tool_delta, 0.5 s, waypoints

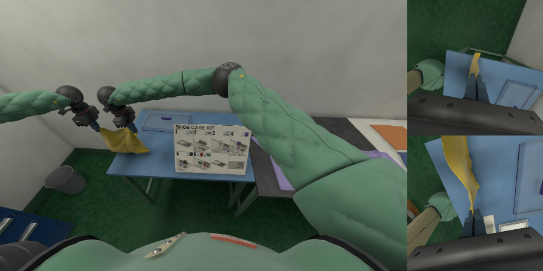R -370 534 506, 13 99 -1, 6 0 100, 2. L -579 541 520, 0 100 0, 6 0 100, 2. Base. Head 0 48. Camera 773, 0 75 66, 100 -1 0

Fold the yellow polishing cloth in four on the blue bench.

R506446537500500500498 L501446537500500500498
